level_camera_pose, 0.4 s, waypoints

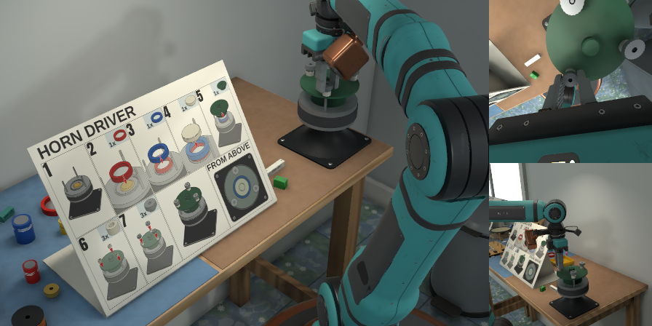R 172 639 1186, 0 100 0, 86 0 51, 23. Base. Camera 818, 0 58 82, 100 0 0
R543660547500600500586500551023 B500500500

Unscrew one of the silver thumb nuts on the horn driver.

R543660547500600500521500598013
